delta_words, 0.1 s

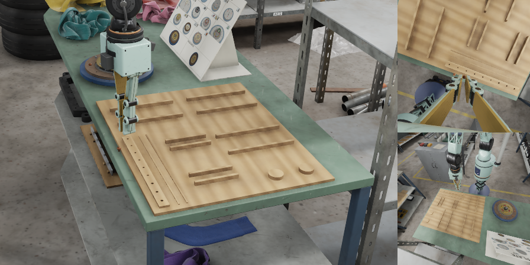R -154 816 1452, 1 100 -2, 56 -2 -83, 9. Base. Camera 919, 2 50 87, 100 -4 0

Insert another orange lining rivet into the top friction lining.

R left 4 up 1 away 56 tipaway 1 ccw 7 close 9 B500500500
